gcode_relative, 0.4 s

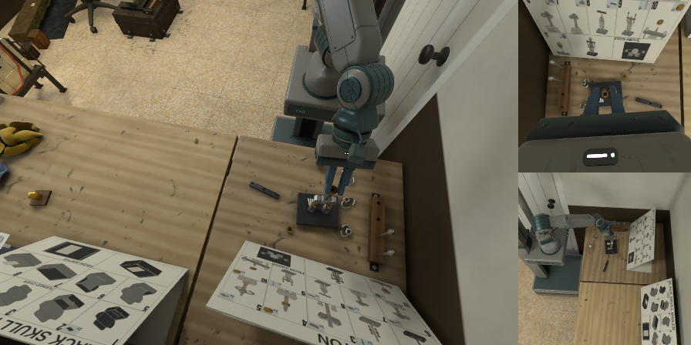R 540 35 1024, 48 5 -88, 10 -99 0, 18. Base. Camera 760 -78 1526, -40 -11 -91, -21 98 -2

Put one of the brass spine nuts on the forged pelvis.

G91 G1 X-0.2 Y-0.4 Z-31.0 A0.0 B0.0 C0.0 S0.0
